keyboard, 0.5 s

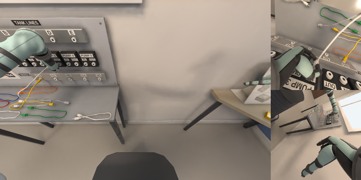R 443 225 213, 12 88 45, -97 0 26, 60, tips 13 -11 103, 13 89 104, 5 36 63. L -497 305 439, -78 44 45, -50 -87 0, 3, tips 15 -28 90, 16 -48 92, 5 -38 52. Base. Head 0 43. Camera 1381, 0 76 65, 100 0 0

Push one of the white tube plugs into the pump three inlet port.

R> w1 L> d1 w3 x3
